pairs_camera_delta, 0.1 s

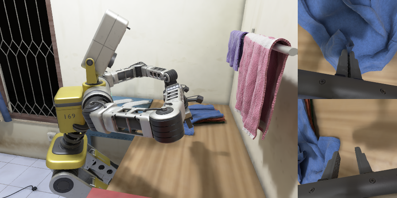R 187 110 956, 39 67 63, 17 62 -76, 33. L 138 52 1197, 11 84 53, -51 51 -69, 2. Base. Camera 563, 1 -93 -36

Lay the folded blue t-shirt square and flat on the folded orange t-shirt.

R: position x=+1 y=+3 z=-4 rotation rx=+0.0 ry=+0.2 rz=+0.9 | L: position x=+2 y=+15 z=-5 rotation rx=+1.5 ry=+3.1 rz=+0.2 grip=-2 | base forward=+0 left=+0 turn_left=+0.0
